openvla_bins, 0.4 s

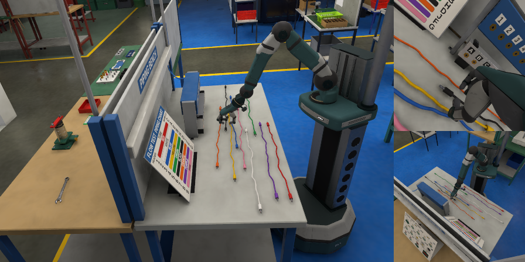R 178 -39 1715, 9 83 55, -98 -2 19, 15, tips 17 26 106, 17 69 107, 6 43 75. Base. Camera 964, -9 -83 -55

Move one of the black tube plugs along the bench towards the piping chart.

126 135 126 128 126 126 41 128 128 128 128 128 128 128 128 128 128 128 128
